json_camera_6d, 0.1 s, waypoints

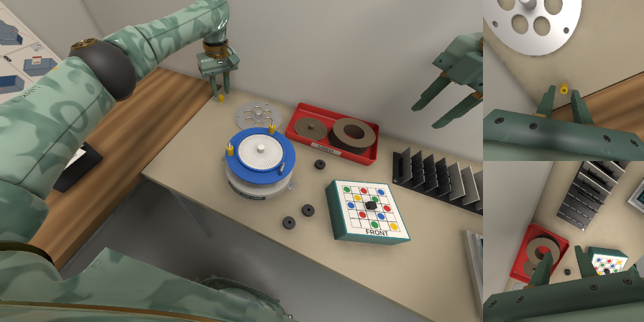R 379 -96 356, -1 56 83, 26 80 -54, 42. L -70 -238 604, 1 56 83, -92 33 -21, 30. Base. Head 17 56. Camera 407, 0 -56 -83
{"right": {"position": [0.379, -0.096, 0.356], "rotation": [0.965, -0.215, 0.151, 0.263, 0.803, -0.535], "gripper": 0.042}, "left": {"position": [-0.070, -0.238, 0.604], "rotation": [0.389, 0.762, -0.518, -0.921, 0.325, -0.213], "gripper": 0.030}, "base": [0.000, 0.000, 0.000], "head": [0.302, 0.972]}

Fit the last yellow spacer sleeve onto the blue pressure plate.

{"right": {"position": [0.379, -0.096, 0.357], "rotation": [0.962, -0.221, 0.163, 0.274, 0.801, -0.533], "gripper": 0.042}, "left": {"position": [-0.069, -0.227, 0.621], "rotation": [0.385, 0.763, -0.519, -0.923, 0.322, -0.211], "gripper": 0.030}, "base": [0.000, 0.000, 0.000], "head": [0.289, 0.971]}
